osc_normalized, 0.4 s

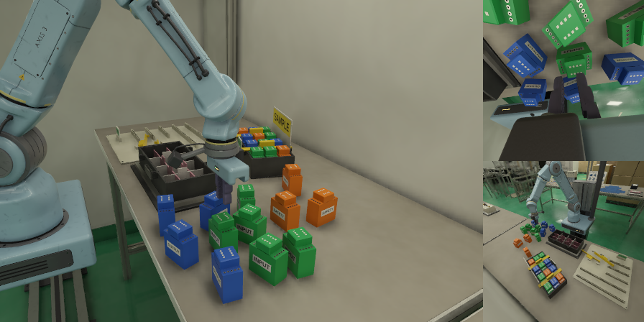R 434 -222 115, 0 -1 -100, 2 -100 1, 18. Base. Camera 170 -791 441, 44 81 -38, 88 -47 1

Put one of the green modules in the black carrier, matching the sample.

[-0.029, -0.005, -0.057, -0.001, 0.000, 0.016, -0.38, 0.000, 0.000, 0.000]
